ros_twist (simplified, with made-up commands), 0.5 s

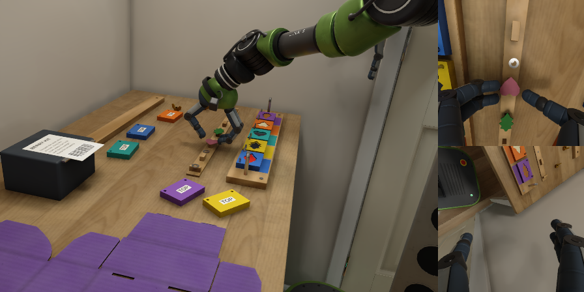R 230 -225 207, 41 0 -91, 91 0 41, 126, tips 0 -75 146, 12 74 147, -12 74 147. L 396 171 19, 5 2 -100, 92 40 6, 32, tips 0 25 129, 12 -24 131, -12 -24 131. Base. Camera -105 880 373, 52 -76 -39, -80 -59 9

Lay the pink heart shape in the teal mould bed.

right_twist: {linear: {x: 0.000, y: 0.000, z: 0.000}, angular: {x: 0.00, y: 0.00, z: 0.00}}
right_gripper: {position: 0.126}
right_thumb: {thumb_x: 0.000, thumb_y: 0.000, thumb_z: 0.000}
right_index: {index_x: 0.000, index_y: 0.000, index_z: 0.000}
right_middle: {middle_x: 0.000, middle_y: 0.000, middle_z: 0.000}
left_twist: {linear: {x: 0.001, y: 0.000, z: -0.002}, angular: {x: 0.00, y: 0.00, z: 0.00}}
left_gripper: {position: 0.023}
left_thumb: {thumb_x: 0.000, thumb_y: -0.010, thumb_z: 0.000}
left_index: {index_x: 0.000, index_y: 0.009, index_z: 0.000}
left_middle: {middle_x: 0.000, middle_y: 0.010, middle_z: 0.000}
cmd_vel: {linear: {x: 0.000, y: 0.000}, angular: {z: 0.000}}
